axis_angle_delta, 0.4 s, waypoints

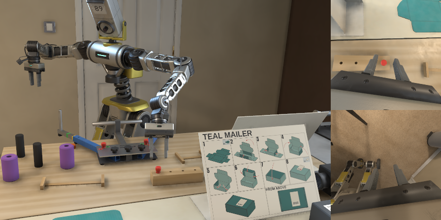R 340 -310 213, 0 0 -100, 25 -97 0, 43. L 390 692 117, 41 40 -82, 70 -72 0, 43. Base. Camera 1321 1546 670, -72 -64 -28, -67 74 4

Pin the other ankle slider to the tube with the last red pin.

right position: 0.0 0.0 0.0
left position: -0.2 0.0 -5.8; rotation: -0.97 -0.14 -0.19 0.5
base: 0.0 0.0 0.0
